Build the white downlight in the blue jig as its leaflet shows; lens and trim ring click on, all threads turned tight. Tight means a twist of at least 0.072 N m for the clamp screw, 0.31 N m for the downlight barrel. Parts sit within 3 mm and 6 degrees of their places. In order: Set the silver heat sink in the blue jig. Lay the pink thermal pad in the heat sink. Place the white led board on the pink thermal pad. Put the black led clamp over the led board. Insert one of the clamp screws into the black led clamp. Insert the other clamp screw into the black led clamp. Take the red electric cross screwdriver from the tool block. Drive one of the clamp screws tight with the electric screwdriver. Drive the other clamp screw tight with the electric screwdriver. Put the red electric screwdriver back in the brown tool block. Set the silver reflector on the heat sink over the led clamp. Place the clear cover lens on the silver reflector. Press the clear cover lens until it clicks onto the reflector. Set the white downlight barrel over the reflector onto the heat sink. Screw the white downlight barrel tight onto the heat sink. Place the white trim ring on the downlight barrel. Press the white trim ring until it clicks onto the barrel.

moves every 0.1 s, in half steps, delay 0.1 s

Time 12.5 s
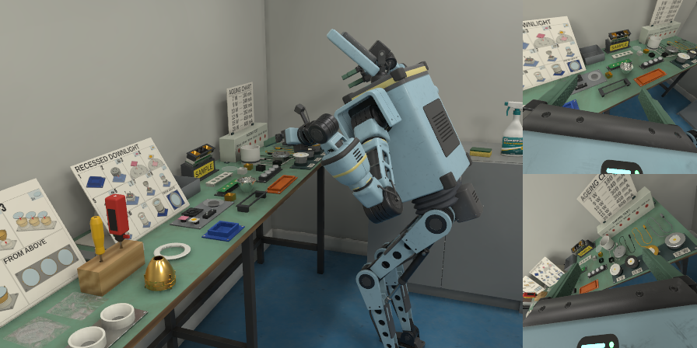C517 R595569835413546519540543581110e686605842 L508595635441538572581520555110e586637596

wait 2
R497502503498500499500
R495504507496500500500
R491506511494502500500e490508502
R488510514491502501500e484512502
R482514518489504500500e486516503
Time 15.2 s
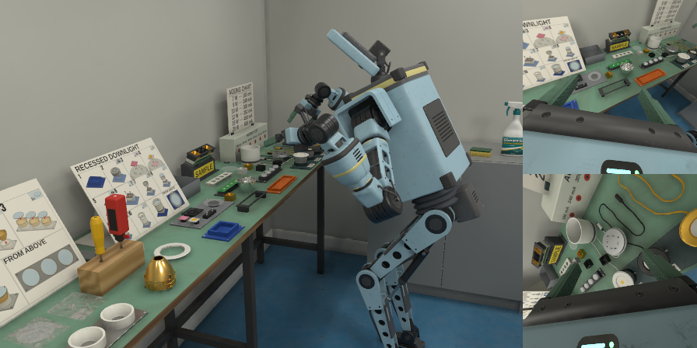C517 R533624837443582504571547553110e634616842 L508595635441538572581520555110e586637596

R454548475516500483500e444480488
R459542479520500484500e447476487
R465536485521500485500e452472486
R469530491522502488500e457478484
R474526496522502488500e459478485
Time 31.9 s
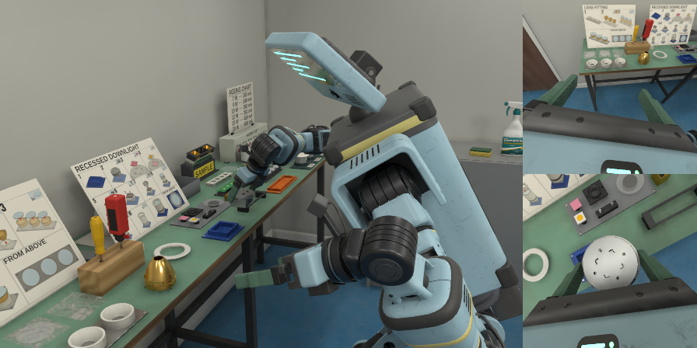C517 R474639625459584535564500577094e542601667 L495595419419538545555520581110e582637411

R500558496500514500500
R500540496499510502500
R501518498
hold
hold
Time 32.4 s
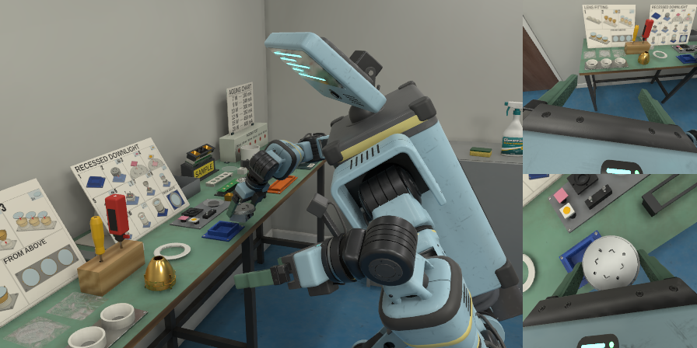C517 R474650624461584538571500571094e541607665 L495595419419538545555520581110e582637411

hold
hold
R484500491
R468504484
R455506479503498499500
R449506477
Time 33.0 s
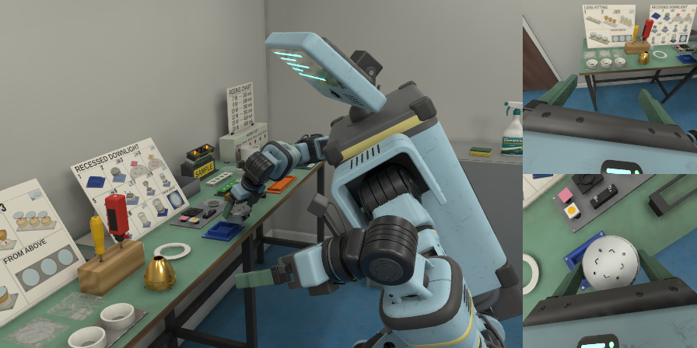C517 R469651622461584538571500571094e538608663 L495595419419538545555520581110e582637411

R449508477
R455510479
R471516486
R487522495
R498526499
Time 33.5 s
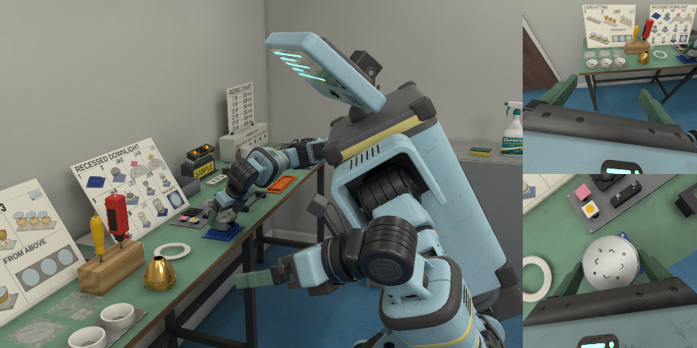C517 R459655617462584539570499571094e529610655 L495595419419538545555520581110e582637411

R500524500
R500516500
hold
hold
R500500500500498500515
hold
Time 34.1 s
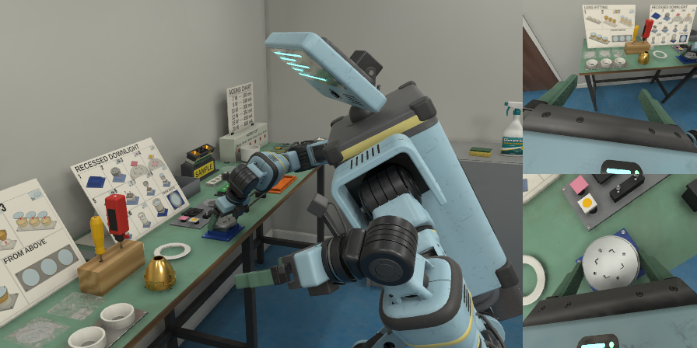C517 R459659617461584539570499571094e530612654 L495595419419538545555520581110e582637411

hold
hold
R500492500
R500474500
R497454503
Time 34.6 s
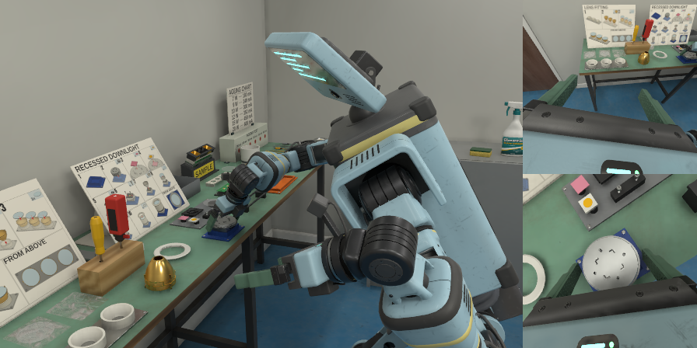C517 R458658617461584539570499572109e530612655 L495595419419538545555520581110e582637411

R491442505502498501500
R470454520504492506500
R438484539506480511500
R415506554509474515460e511486515
R407512557510472517460
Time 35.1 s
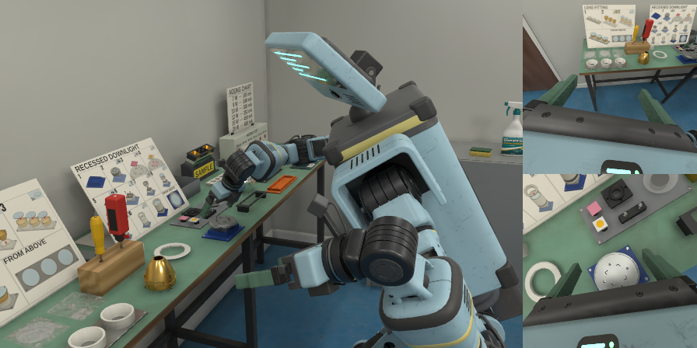C517 R452648621455581538564500577109e529607656 L495595419419538545555520581110e582637411

R408512555509470519460
R412512555510470517460
R424510548508474516460
R443506533505482513470
R466504519503490508500
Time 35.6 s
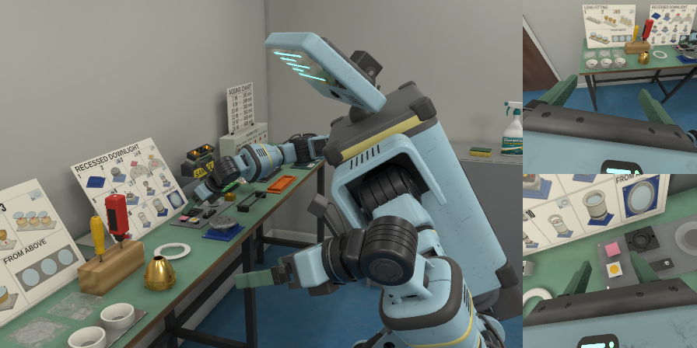C517 R429651636435570530543500590066e531606658 L495595419419538545555520581110e582637411

R486504507503494503500
hold
hold
R500500500
hold
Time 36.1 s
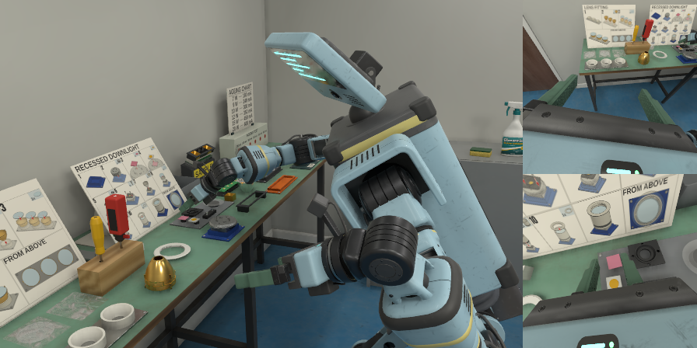C517 R424652639431567528538500593039e531607657 L495595419419538545555520581110e582637411

hold
R494510504500498500500
R485520509500494500500
R482530512500492500500
R485532511500492500500
R491530507
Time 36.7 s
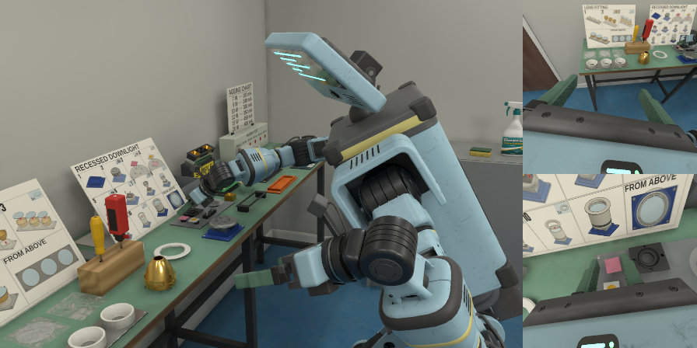C517 R421657641430567525534500594039e530608657 L495595419419538545555520581110e582637411

R495522502
R498512499
R500504500
hold
R500500500500500500497
R500500500500500500496
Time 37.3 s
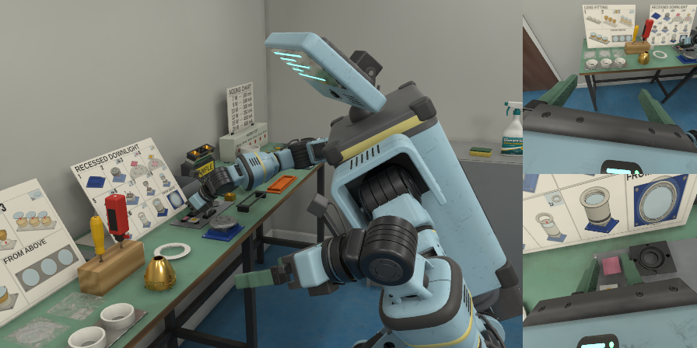C517 R420661641430567525533500594039e530610655 L495595419419538545555520581110e582637411

hold
R500500500500500500497
hold
R500500500500500500497
hold
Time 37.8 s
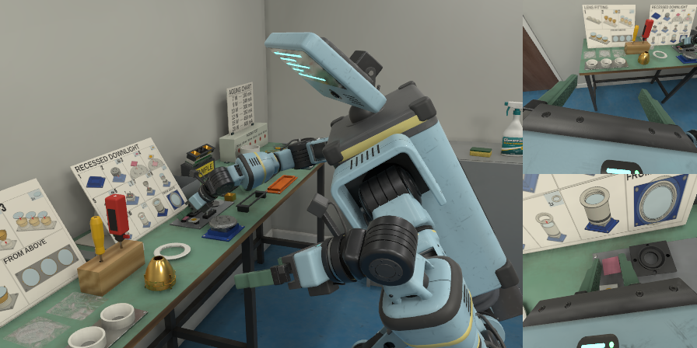C517 R420661641430567524533500594032e530610655 L495595419419538545555520581110e582637411

R500500500500500500497
hold
hold
R500500500500500500496
R500500500500500500509
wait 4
R503482499
R509464495
R534456480
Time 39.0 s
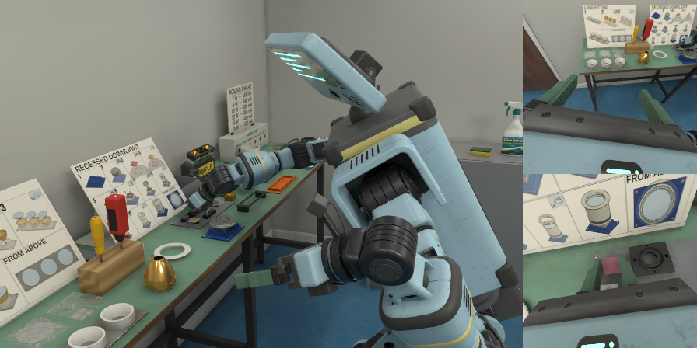C517 R421658641430567525533500594029e530609656 L495595419419538545555520581110e582637411

R563462463500502500500
R577464454500504500500
R580464449
R579466446500504500500e520484519
R579472444500506500500e512488512
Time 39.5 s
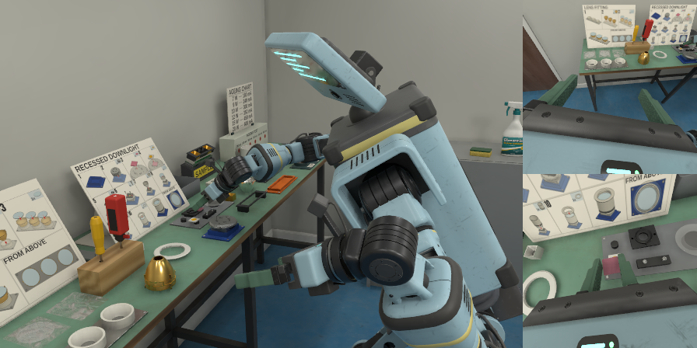C517 R438648630430567526534500594029e537606662 L495595419419538545555520581110e582637411

R579492446
R576512452499504497500
R560520464
R540516476500502500500
R518508488500502500500
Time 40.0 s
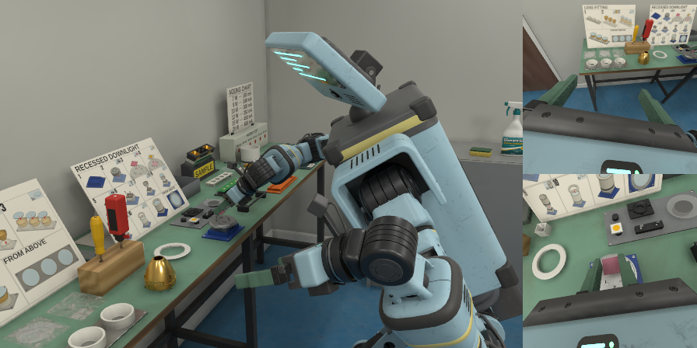C517 R456648618431567528538500593029e540607664 L495595419419538545555520581110e582637411

R506504496
R500502500
hold
hold
R501510498
R501520498500502500500
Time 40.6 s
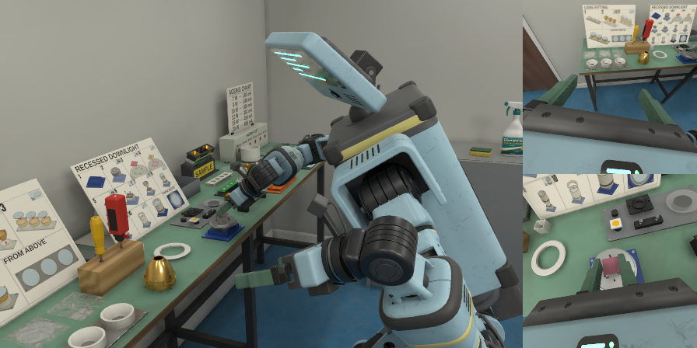C517 R458648617431567528538500592029e540608664 L495595419419538545555520581110e582637411

R500524500
R498520499
hold
hold
hold
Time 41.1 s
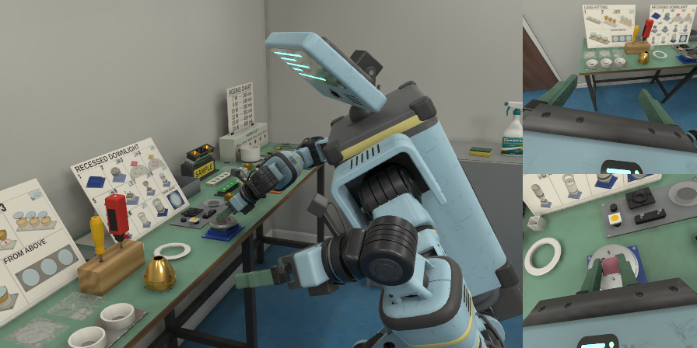C517 R458653617432567529539500592029e540610663 L495595419419538545555520581110e582637411

R500502500500500500510
R500502500500500500508
hold
hold
R500492500
R500478500
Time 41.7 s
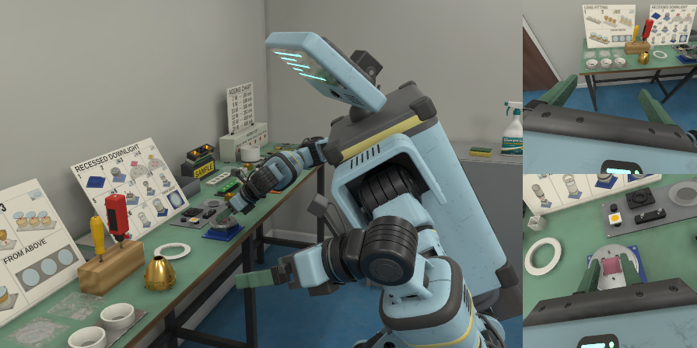C517 R458653616432567529539500592037e540610663 L495595419419538545555520581110e582637411

R488464508499500497504
R470460520498500495500
R451472536496500490500
R437498548494498484500
R432518554494498484500
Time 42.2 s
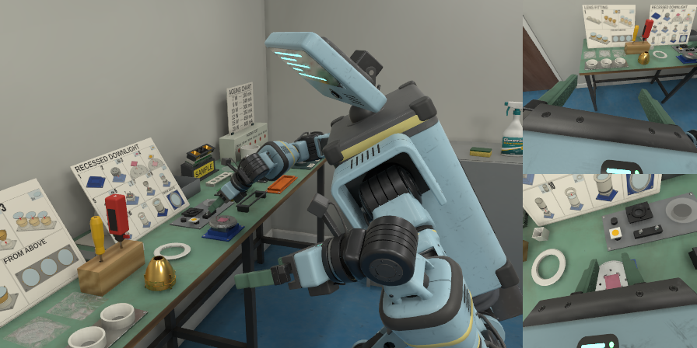C517 R450646622436571527539500592041e538606664 L495595419419538545555520581110e582637411

R436530556494498484500
R448528548496500490500
R462518534498500495500
R477510519
hold
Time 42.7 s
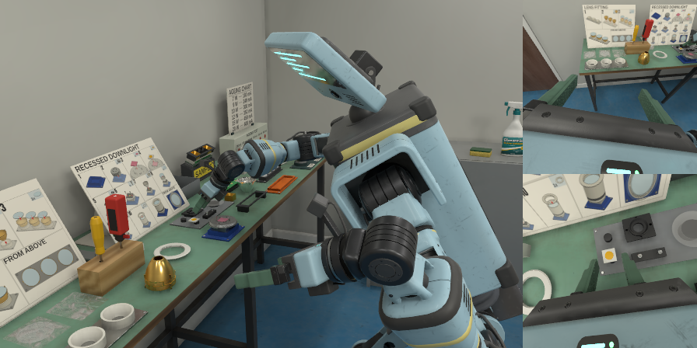C517 R437652634443579524538500592041e534605661 L495595419419538545555520581110e582637411

hold
R500500500
hold
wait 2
R491510501
R481520503
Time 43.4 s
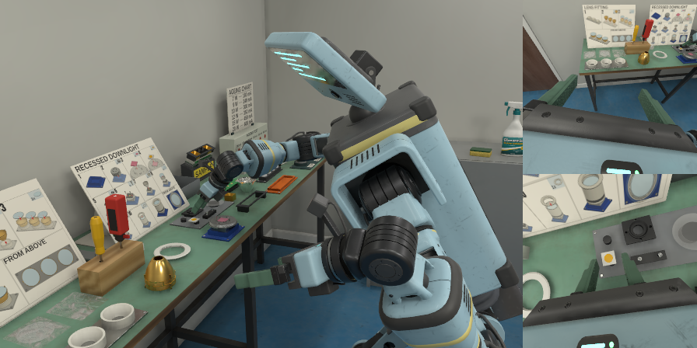C517 R436652635443579524538500592041e534605660 L495595419419538545555520581110e582637411

R475530503
R475532503
R484530502
R494524500
R500512500
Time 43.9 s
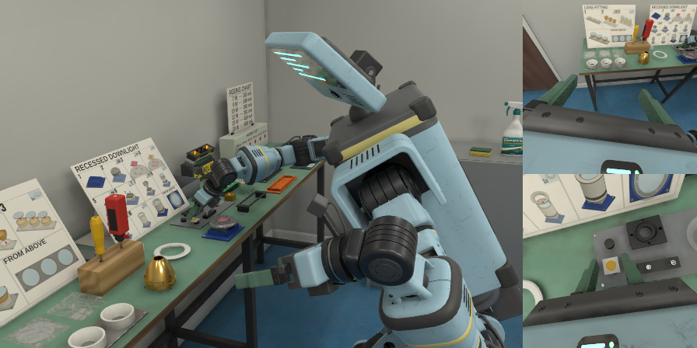C517 R431659635443579524538500592041e530608657 L495595419419538545555520581110e582637411

hold
R500500500
R500502500500500500497
hold
R500500500500500500497
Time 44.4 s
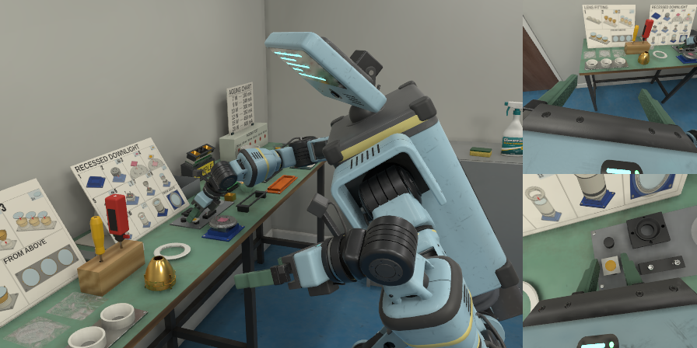C517 R431661635443579524538500592038e530609657 L495595419419538545555520581110e582637411

hold
R500500500500500500497
R500500500
R500500500500500500497
hold
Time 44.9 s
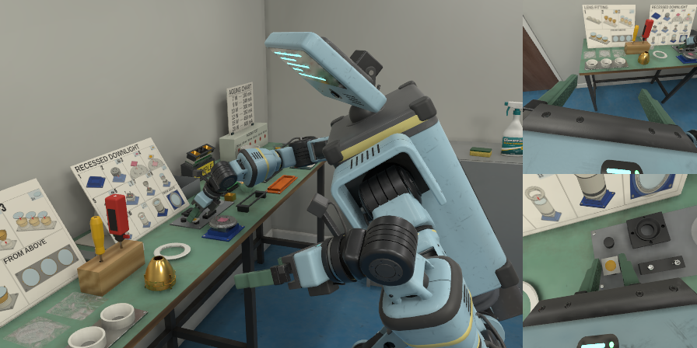C517 R431661635443579524538500592030e530609656 L495595419419538545555520581110e582637411

R500500500500500500497
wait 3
R503482499
R509464495
R530452480
R555450462e517476522
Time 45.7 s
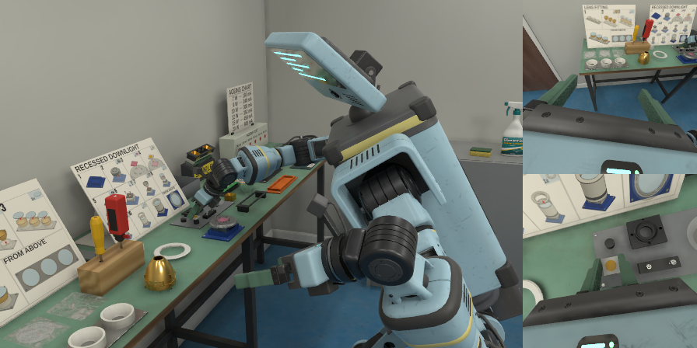C517 R431657635443579524538500592029e531607657 L495595419419538545555520581110e582637411

R567446452
R571452449
R575478449
R576506452499502497500
R561520463
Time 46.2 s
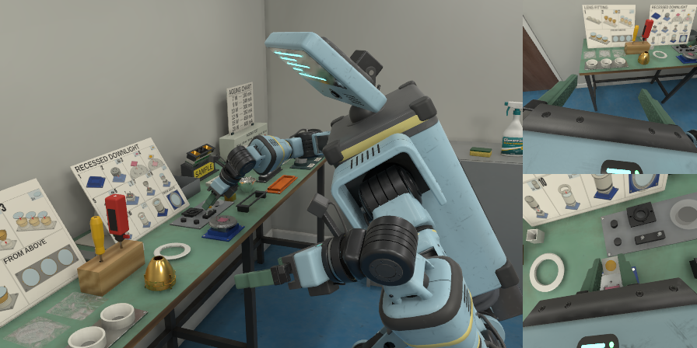C517 R448645623443578524538500592029e536603663 L495595419419538545555520581110e582637411

R541516474
R521510487500500500500
hold
hold
hold
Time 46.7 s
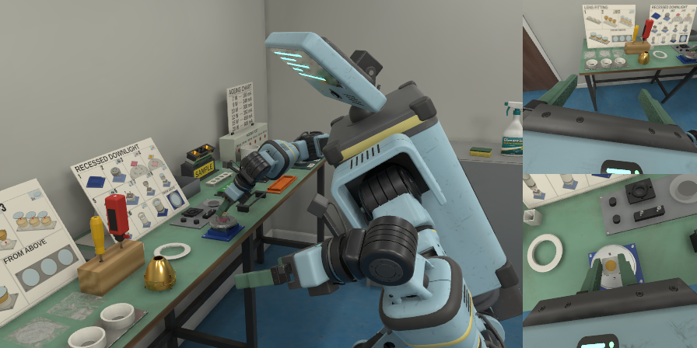C517 R458648617443579524539500592029e538606663 L495595419419538545555520581110e582637411

hold
R498510499
R498520499
R500524500
R500518500
R500510500
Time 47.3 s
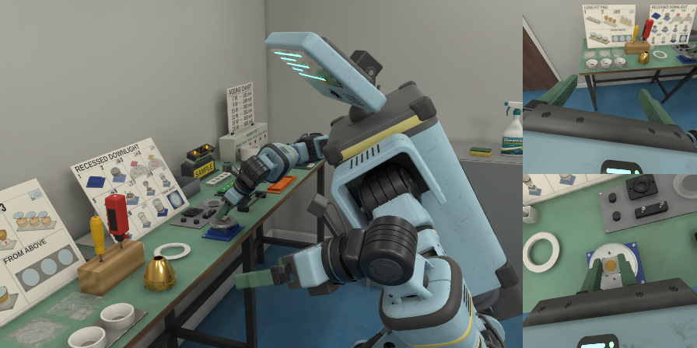C517 R458652617443579524539500592029e538607663 L495595419419538545555520581110e582637411

R500504500
hold
hold
R500502500500498500509
hold
R500502500500500500500
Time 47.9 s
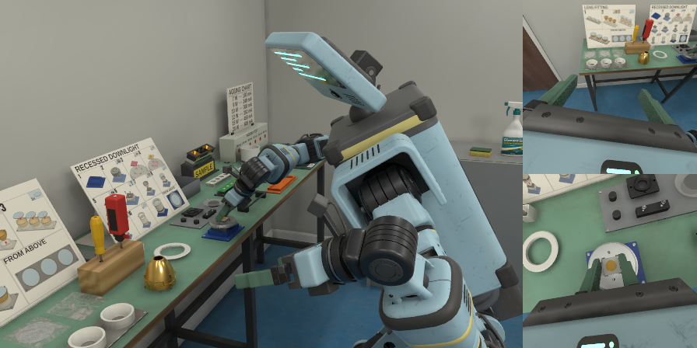C517 R458653617443579523538500592038e538607663 L495595419419538545555520581110e582637411

hold
R500490500
R500470500
R485460511501500503538
R458466533503500508500
R438482556504500510500
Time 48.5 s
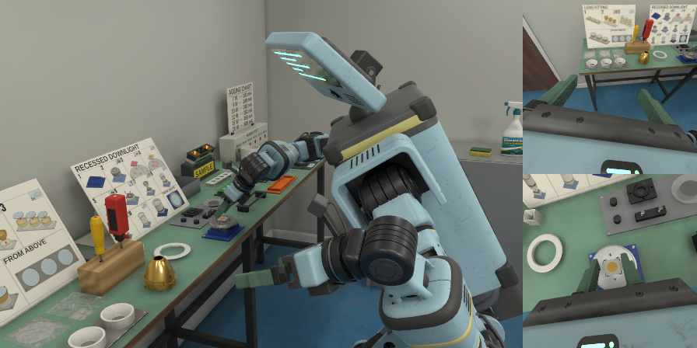C517 R456648617442578524538500592045e538606663 L495595419419538545555520581110e582637411

R431500573505500513500
R434514585505500513500
R443522591505500513500
R448522593504500512500e515498511
R454524591504500510500
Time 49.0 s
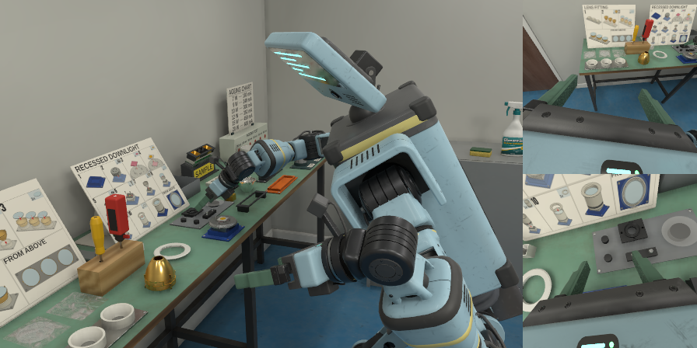C517 R440648637435571527539500592076e540605665 L495595419419538545555520581110e582637411

R460520581503500508500
R467516558502498505500
R480508533
hold
R499500502
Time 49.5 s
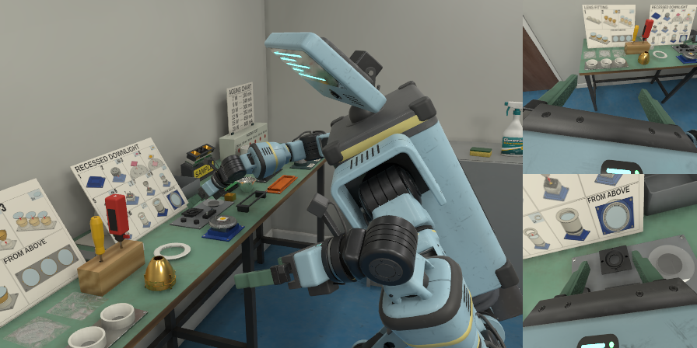C517 R431653655430566528538500593076e541605665 L495595419419538545555520581110e582637411

hold
hold
hold
R491510505
R483522510
R478532512
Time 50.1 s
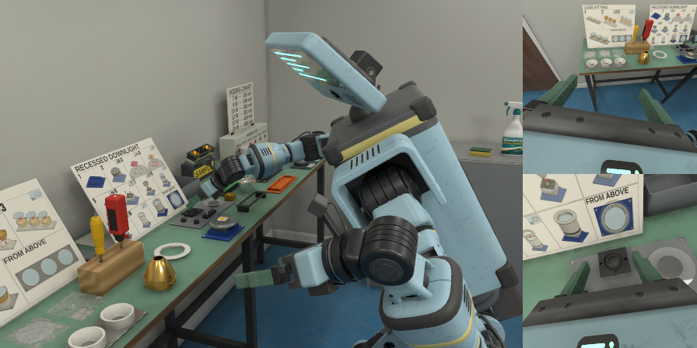C517 R429654656430566529538500593076e540606665 L495595419419538545555520581110e582637411

R480534511
R488530508
R495524502
R499514502
hold
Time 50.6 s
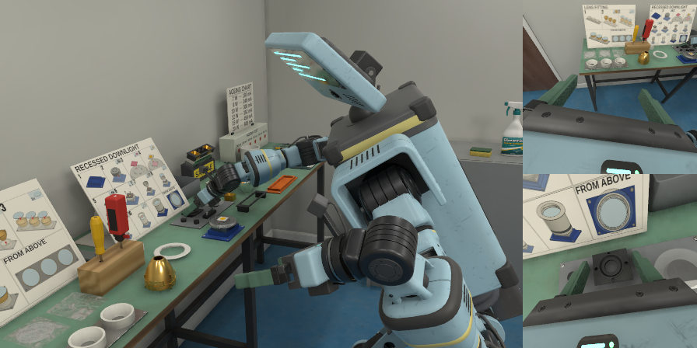C517 R426662658430566528538500593076e537609662 L495595419419538545555520581110e582637411

R500500500
R501500498500500500497
hold
hold
hold
hold
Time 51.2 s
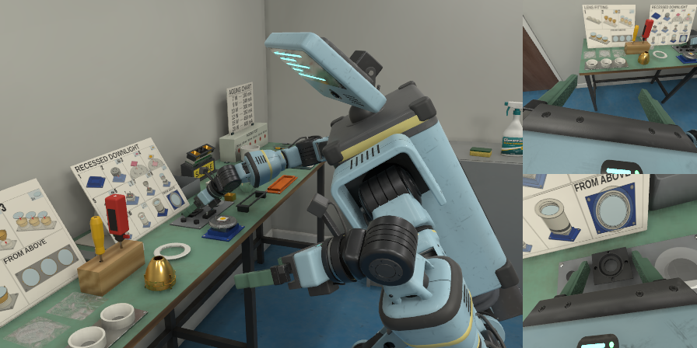C517 R426662658430566528538500593076e537609661 L495595419419538545555520581110e582637411

hold
R499500502500502500497
hold
R500500500500500500497
hold
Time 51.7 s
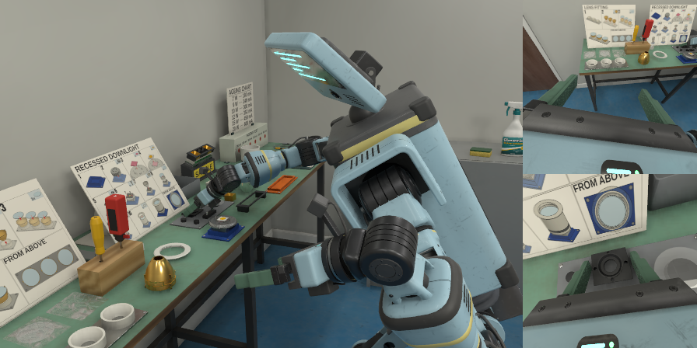C517 R426662658431566529539500592067e537609661 L495595419419538545555520581110e582637411

R500500500500500500497
hold
R500500500500500500497
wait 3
R501482498
R501462492
